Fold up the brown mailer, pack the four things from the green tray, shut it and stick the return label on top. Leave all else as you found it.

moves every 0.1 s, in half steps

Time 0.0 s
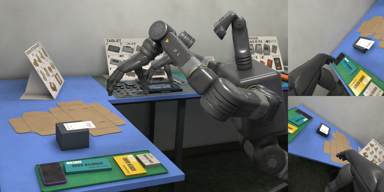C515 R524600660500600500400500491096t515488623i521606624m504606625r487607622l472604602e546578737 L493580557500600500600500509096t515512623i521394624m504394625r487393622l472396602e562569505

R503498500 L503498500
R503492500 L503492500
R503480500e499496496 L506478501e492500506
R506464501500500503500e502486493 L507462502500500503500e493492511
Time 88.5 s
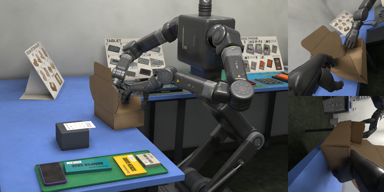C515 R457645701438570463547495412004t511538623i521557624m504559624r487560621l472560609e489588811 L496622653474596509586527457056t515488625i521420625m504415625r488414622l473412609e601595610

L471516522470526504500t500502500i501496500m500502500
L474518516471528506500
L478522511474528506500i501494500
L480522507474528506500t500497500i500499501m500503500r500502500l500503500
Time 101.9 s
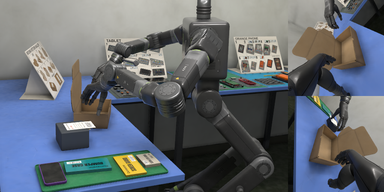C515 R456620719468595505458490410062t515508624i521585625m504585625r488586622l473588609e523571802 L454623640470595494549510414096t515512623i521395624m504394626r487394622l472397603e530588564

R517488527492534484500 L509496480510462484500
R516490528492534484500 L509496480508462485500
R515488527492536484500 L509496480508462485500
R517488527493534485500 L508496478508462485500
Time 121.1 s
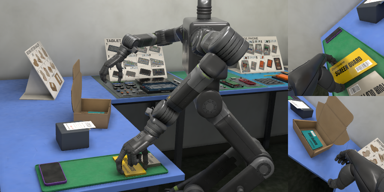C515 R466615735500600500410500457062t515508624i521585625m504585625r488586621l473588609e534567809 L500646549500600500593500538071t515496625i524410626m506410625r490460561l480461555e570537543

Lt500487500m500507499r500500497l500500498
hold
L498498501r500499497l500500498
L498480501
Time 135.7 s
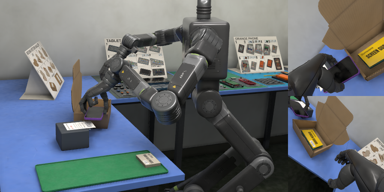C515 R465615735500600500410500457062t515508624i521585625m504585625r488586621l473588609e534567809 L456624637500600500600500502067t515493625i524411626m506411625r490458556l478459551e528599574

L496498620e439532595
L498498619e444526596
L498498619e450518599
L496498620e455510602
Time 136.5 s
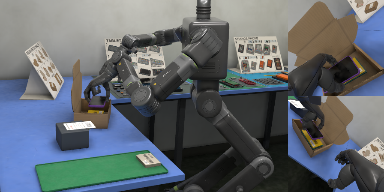C515 R465615735500600500410500457062t515508624i521585625m504585625r488586621l473588609e534567809 L454625677500600500600500503067t516493625i524411626m506411625r490458556l478459551e510605609

hold
hold
hold
hold
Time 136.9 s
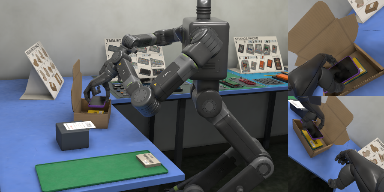C515 R465615735500600500410500457062t515508624i521585625m504585625r488586621l473588609e534567809 L454625676500600500600500502067t516493625i524411626m506411625r490458556l478459551e510605609

L502498499
hold
L502498496
hold
hold
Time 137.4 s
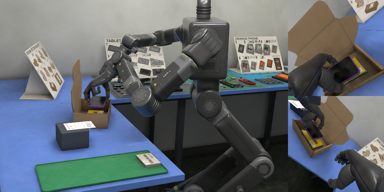C515 R465615735500600500410500457062t515508624i521585625m504585625r488586621l473588609e534567809 L454625676500600500600500502067t516493625i524411626m506411625r490458556l478459551e510605609

hold
L488526510
L474554519
L477570516
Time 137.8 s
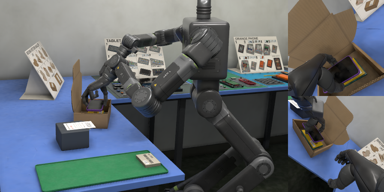C515 R465615735500600500410500457062t515508624i521585625m504585625r488586621l473588609e534567809 L451632679500600500600500502067t516493625i524411626m506411625r490458556l478459551e510606611

L488566507
L497552500
L500532497t500482499i500511500m499508499r500499500
L502514496
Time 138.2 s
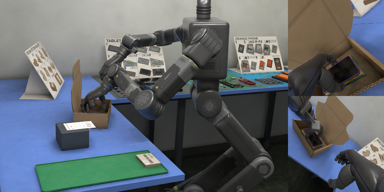C515 R465615735500600500410500457062t515508624i521585625m504585625r488586622l473588609e534567809 L450642679500600500600500502067t515493625i524411626m506411625r490457556l478459551e513609612

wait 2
L502500499t500486500i500508500m500506500
Lt500495500i500503500m500502500
Lt500501500i500499500m500499500
Lt500501500i500498500
Lt500502500i500498500m500498500
Lt500502500i500498500m500497500
Lt500506500i500495500m500494500r500501501l500501501
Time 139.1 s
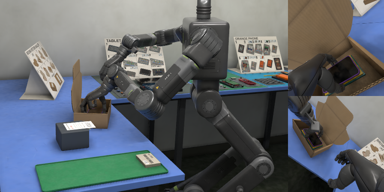C515 R465615735500600500410500457062t515508624i521585625m504585625r488586622l473588609e534567809 L450642679500600500600500502072t515496625i524409626m506408625r490457556l478459551e513609611

Lt500506500r500500503l500501504
Lm500497500r500501504l500501503
Lr500501503l501501506
L502492499r500503504
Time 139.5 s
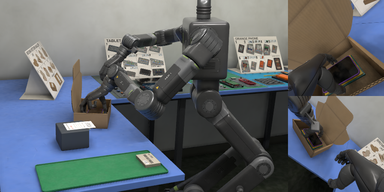C515 R465615735500600500410500457062t515508624i521585625m504585625r488586621l473588609e534567809 L450642679500600500600500502083t515502625i524405626m506404625r490458560l478460555e514609611

L503462497r500502504
L508430494l500500502e479480494
L519412479r500500502e481476480
L529420457r500500502
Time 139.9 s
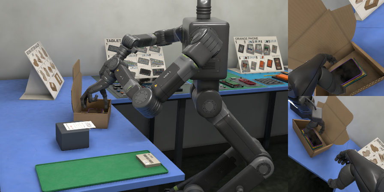C515 R465615735500600500410500457062t515508624i521585625m504585625r488586621l473588609e534567809 L452631678500600500600500502083t515502625i524405626m506404625r490460564l479461559e511606610

L527448426
L515478396r500500502
L509496380
L507498377
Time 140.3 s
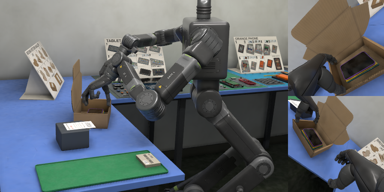C515 R465615735500600500410500457062t515508624i521585625m504585625r488586622l473588609e534567809 L455624660500600500600500502083t515502625i524405626m506404625r490460566l479461559e516605595

L508498379e549478397
L509498383t500503500i499496500m500497500
L519498385500504500500t500509499i499494500m500491500
L528500390500510500500
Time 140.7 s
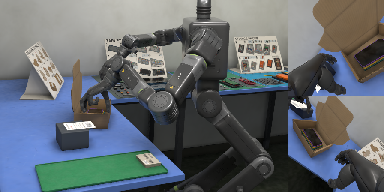C515 R465615735500600500410500457062t515508624i521585625m504585625r488586621l473588609e534567809 L458624636500600500600500501090t515506625i524401626m506401625r490460566l479461559e527600575

L541500403500522500500i500495499
L550500414500534500500i500496499
L560502422500540500500
L565502425500540500500
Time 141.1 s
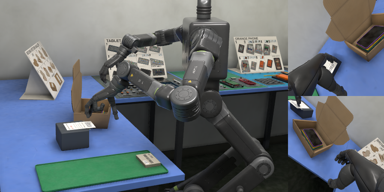C515 R466615735500600500410500457062t515508624i521585625m504585625r488586621l473588609e534567809 L467625618500600500598500481096t515511623i523395624m506395625r490460566l479461559e545587556

L568502428502540499500
L568500428502540499500
L566502427502542499500
L565502428500540500500
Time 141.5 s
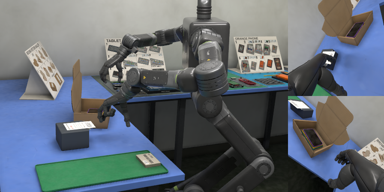C515 R466615735500600500410500457062t515508624i521585625m504585625r488586621l473588609e534567809 L481625604500600500589500454096t515511623i523395624m506395625r490460566l479460559e561559544

L558502436500536500500
L551500442502532499500e519392505
L546500446502530499500e522428508
L545500444500528500500e534458506
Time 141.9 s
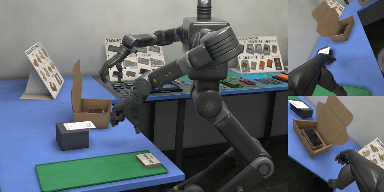C515 R466615735500600500410500457062t515508624i521585625m504585625r488586621l473588609e534567809 L492626592500600500576500435096t515511623i523395624m506395625r490460566l479461559e566536544

L549502446500530500500e538478505
L554502442500532500500e542486504
L560502437500538500500
L563500432500540500500
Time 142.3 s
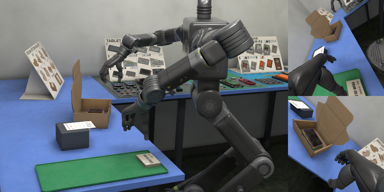C515 R466615735500600500410500457062t515508624i521585625m504585625r488586621l473588609e534567809 L503626580500600500560500420096t515511623i523395624m506395625r490460566l479461559e575531545

L566502429500542500500
L553502445502534499500
L527500473
L505500493499506498500
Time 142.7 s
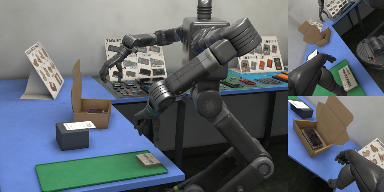C515 R466615735500600500410500457062t515508624i521585625m504585625r488586621l473588609e534567809 L513627569499600501541501409096t515511623i523395624m506395625r490460566l479461559e580530545

hold
L500498503
L500502503
L498528501
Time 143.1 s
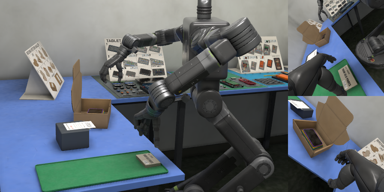C515 R466615735500600500410500457062t515508624i521585625m504585625r488586621l473588609e534567809 L513627569500600500541500409096t515511623i523395624m506395625r490460566l479461559e579530545

L496558501
L494570502500498500500
L496564501
L498550501
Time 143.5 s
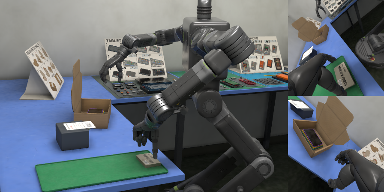C515 R466615734500600500410500457062t515508624i521585625m504585625r488586621l473588609e534567809 L513639569500600501542501409096t515511623i523395624m506395625r490460566l479461559e574537544

L498536501
L498526501
L498522501
L498514501
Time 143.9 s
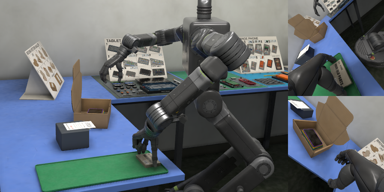C515 R466615735500600500410500457062t515508624i521585625m504585625r488586621l473588609e534567809 L513646569500600500542500409096t515511623i523395624m506395625r490460566l479461559e572541543

hold
L501498502
L501498502t500494501i500505501m500503500
Lt500492501i500510501m500509500
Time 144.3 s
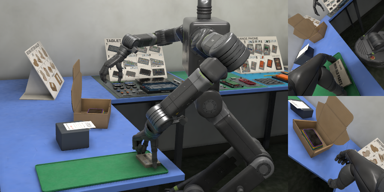C515 R466615735500600500410500457062t515508624i521585625m504585625r488586621l473588609e534567809 L513647569500600500542500409096t515510624i523396625m506395625r490460566l479461559e571542543

Li500512501m500512500
Lt500495500i500504500m500505500
Lt500499500i500499500
Lt500491501i500501500m500501500r500500499
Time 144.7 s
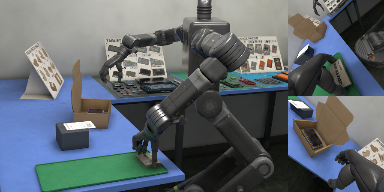C515 R466615735500600500410500457062t515508624i521585625m504585625r488586621l473588609e534567809 L513647569500600500542500409088t515506624i523403625m506403625r490460566l479461559e571542543

Lt500487502i500506501m500505500r500500497l500500498
Lt500483502i500508501m500508500
Lr500500497l501500497
Lt500484501i500509501m500510500r500500497
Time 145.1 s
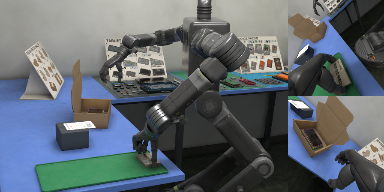C515 R466615735500600500410500457062t515508624i521585625m504585625r488586622l473588609e534567809 L513647569500600500542500409085t515503624i524403625m506403625r490460563l479460557e571542543

Lr500500497l501499498
Lr500500497l500500498
hold
Li499508501m500509500r500500497l500500498
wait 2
L498498501t501484501r499499498l500499498
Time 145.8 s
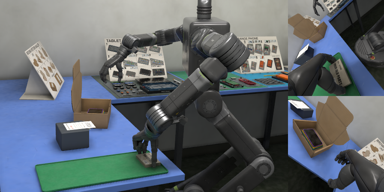C515 R466615735500600500410500457062t515508624i521585625m504585625r488586622l473588609e534567809 L513646569500600500542501409084t515503624i524404625m506403625r491460558l479460553e571542543

hold
hold
L495472504500498500500r500498499l500499499
L489440509500496500500
L474412522500488500500
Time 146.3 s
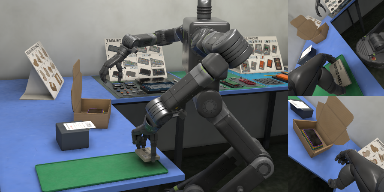C515 R466615734500600500410500457062t515508624i521585625m504585625r488586622l473588609e534567809 L511639570500600500543500410084t515503624i524404625m506403625r490458556l478458551e573539543

L461406538499480498500
L447422549500472500500
L443448553500466500500
L436474558500462500500
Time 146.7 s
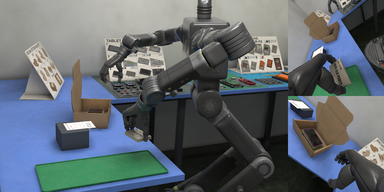C515 R466615735500600500410500457062t515508624i521585625m504585625r488586621l473588609e534567809 L502626578500600500558500418084t515503624i524404625m506403625r490458556l478458551e575533544

L433490561502460499500e459512495
L438496560502460499500
L444498557502464499500
L444496557501464502500
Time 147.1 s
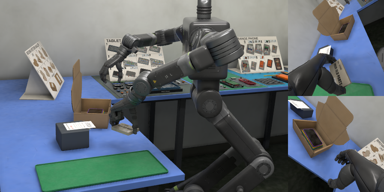C515 R466615735500600500410500457062t515508624i521585625m504585625r488586621l473588609e534567809 L489625591501600500579499438084t515503624i524404625m506403625r490458556l478458551e567538543

L439498558501460502500
L433498561498456501500
L429498562498456501500
L428496563498456501500
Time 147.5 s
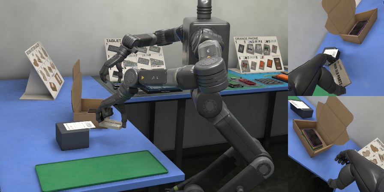C515 R466615735500600500410500457062t515508624i521585625m504585625r488586621l473588609e534567809 L475625603501600501593500463084t515503624i524404625m506403625r490458556l478458551e559560544

L429496562498456501500
L433498564498456501500
L440500566498458501500
L448500575500462500500
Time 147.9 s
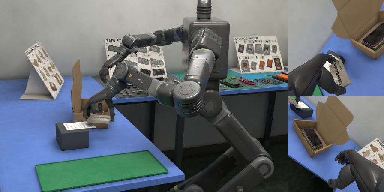C515 R466615735500600500410500457062t515508624i521585625m504585625r488586622l473588609e534567809 L462625616500600501600500492084t515503624i524404625m506403625r490458556l478458551e544584555

L456498588499472498500
L466498603499484498500
L480498613
L491500620498498501500
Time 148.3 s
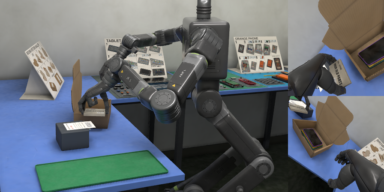C515 R465615735500600500410500457062t515508624i521585625m504585625r488586622l473588609e534567809 L456625634501600501600499502084t515503624i524404625m506403625r490458556l478458551e527597573

L496500620e438530594
L499500623e440522597
L496498620
L496498620
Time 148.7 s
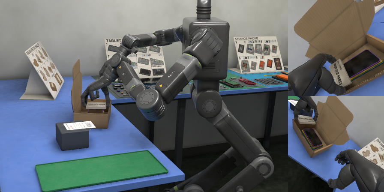C515 R465615735500600500410500457062t515508624i521585625m504585625r488586621l473588609e534567809 L455625661500600500600500503084t515503624i524404625m506403625r490458556l478458551e515602592

L498500619
L500500597
L501498548
hold
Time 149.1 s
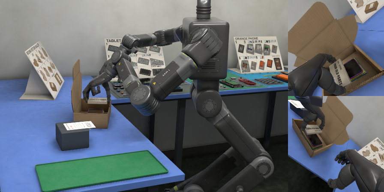C515 R465615735500600500410500457062t515508624i521585625m504585625r488586621l473588609e534567809 L454625677500600500600500503084t515503624i524404625m506403625r490458556l478458551e509604609

hold
L502498496
hold
hold
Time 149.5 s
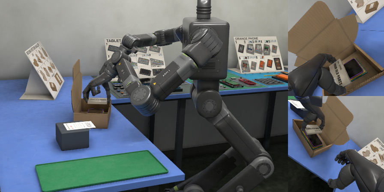C515 R465615735500600500410500457062t515508624i521585625m504585625r488586621l473588609e534567809 L454625677500600500600500503084t515503624i524404625m506403625r490458556l478458551e509604609

hold
hold
hold
L487524506
L475548513
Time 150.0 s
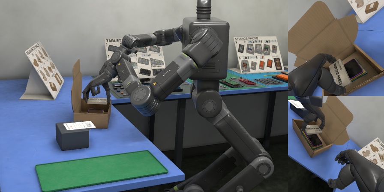C515 R465615735500600500410500457062t515508624i521585625m504585625r488586622l473588609e534567809 L453626677500600500600500503084t515503624i524404625m506403625r490458556l478458551e509604609

L477560514e506508508
L488552505
L496540498
L500526497
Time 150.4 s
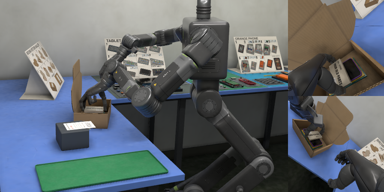C515 R465615735500600500410500457062t515508624i521585625m504585625r488586621l473588609e534567809 L450637679500600500600500503084t515503624i524404625m506403625r490458556l478458551e511606610

L502512499
L503504500
hold
L502498499
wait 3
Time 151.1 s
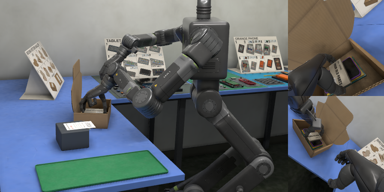C515 R465615735500600500410500457062t515508624i521585625m504585625r488586622l473588609e534567809 L450639679500600500600500503084t515503624i524404625m506403625r490458556l478458551e511606611

hold
L502498496
hold
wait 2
Lt501488502i500506501m499507501r500499500
